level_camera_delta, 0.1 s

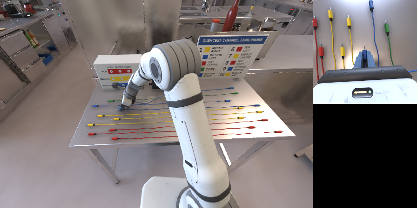R -211 571 519, -51 86 -1, -2 0 100, 12. Base. Head 3 46. Camera 590, 0 72 70, 100 0 0

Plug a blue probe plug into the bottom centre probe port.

R503473505500510500488 B500500500
